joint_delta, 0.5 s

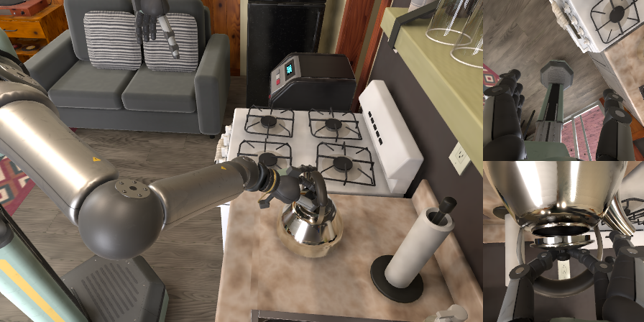R joints 39 88 -71 108 -4 -48 18, 572 -604 1011, 72 -47 -50, 54 84 0, 11, tips 0 -16 144, 23 78 145, 0 13 145, -23 78 145. L joints 145 -6 -121 86 -55 57 -85, 480 -77 1278, 0 0 -100, 0 -100 0, 126, tips 0 76 145, 23 -74 147, 0 -74 147, -23 -74 147. Torso joints 828. Camera 51 -863 1640, 50 53 -68, 73 -68 0

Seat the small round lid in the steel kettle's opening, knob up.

R495497497495511501495489t500510496i500500500m500485493r500500500
